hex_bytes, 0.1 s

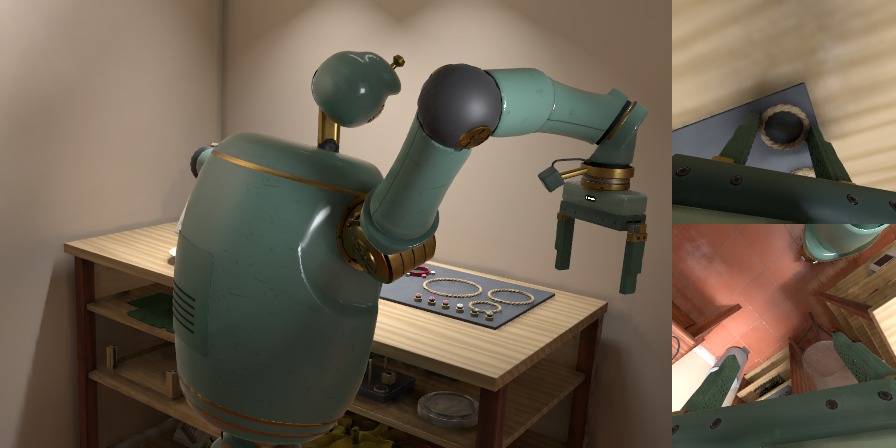R 373 287 1037, 0 100 0, -47 0 88, 110. L -12 544 1881, 0 100 0, -33 0 95, 56. Base. Camera 565, 1 22 98, 100 -5 0

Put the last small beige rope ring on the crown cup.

800800800800800800000803801767800800800942800800800
